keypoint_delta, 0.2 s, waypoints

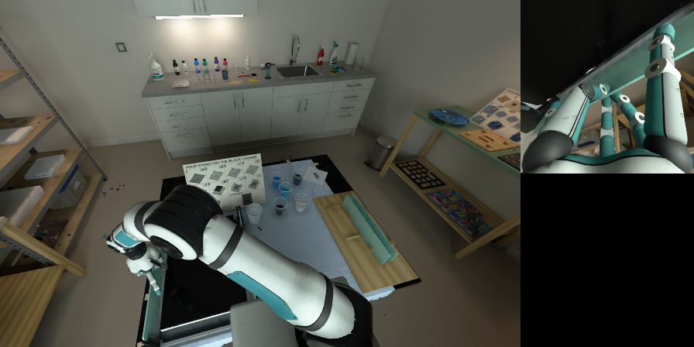R -418 811 303, -4 100 2, -97 -3 -24, 0, tips 0 -7 146, 95 -31 143, 6 7 147, -5 6 147, -89 -29 145. Base. Camera 961, 0 70 72, 100 0 0

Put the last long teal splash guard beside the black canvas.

R493508497534499510494503500t504524483i504498497m484483484r515472475l500500500 B500500500
